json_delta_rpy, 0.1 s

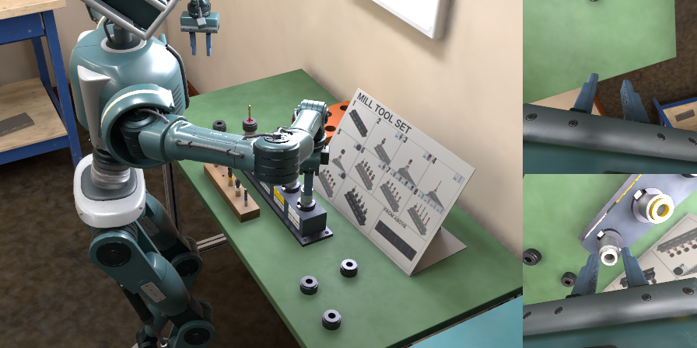R 429 -178 958, -1 0 -100, 31 95 0, 34. L 258 449 1027, -1 0 -100, -95 30 1, 34. Base. Camera 35 -1441 2014, 17 77 -61, 98 -21 0

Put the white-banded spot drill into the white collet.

{"right": {"position": {"x": 0.0, "y": 0.0, "z": 4.0}}}
